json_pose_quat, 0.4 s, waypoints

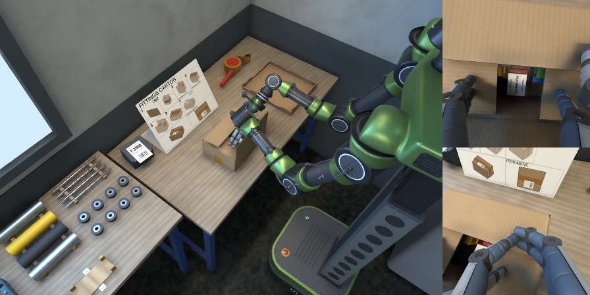R 655 -79 153, 53 20 -82, 37 -93 1, 0, tips 0 -3 144, 12 5 146, -12 6 146. L 595 7 126, 18 0 -98, -1 -100 0, 126, tips 0 75 146, 12 -74 147, -12 -75 146. Base. Camera 112 839 1368, 34 -47 -82, -81 -59 1
{"right": {"position": [0.655, -0.079, 0.153], "rotation": [0.053, -0.938, -0.179, -0.292], "gripper": 0.000, "thumb": [0.000, -0.003, 0.144], "index": [0.012, 0.005, 0.146], "middle": [-0.012, 0.006, 0.146]}, "left": {"position": [0.595, 0.007, 0.126], "rotation": [0.000, 0.996, -0.003, 0.088], "gripper": 0.126, "thumb": [0.000, 0.075, 0.146], "index": [0.012, -0.074, 0.147], "middle": [-0.012, -0.075, 0.146]}, "base": [0.000, 0.000, 0.000]}

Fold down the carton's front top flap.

{"right": {"position": [0.664, -0.079, 0.172], "rotation": [0.064, -0.923, -0.176, -0.337], "index": [0.012, 0.004, 0.146], "middle": [-0.012, 0.004, 0.146]}, "left": {"position": [0.590, 0.018, 0.193], "rotation": [0.000, 0.994, -0.001, 0.106], "index": [0.012, -0.074, 0.146], "middle": [-0.012, -0.073, 0.147]}}
